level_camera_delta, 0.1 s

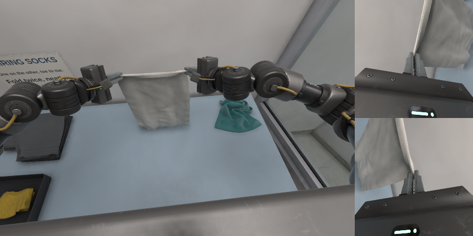R 40 399 477, -58 39 72, -5 -90 44, 4. L -211 400 449, 41 39 83, 5 89 -44, 4. Base. Head -6 56. Camera 1623, 0 83 56, 100 0 0

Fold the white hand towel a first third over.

R502515478493498500499 L503514479493502499499 B500500500
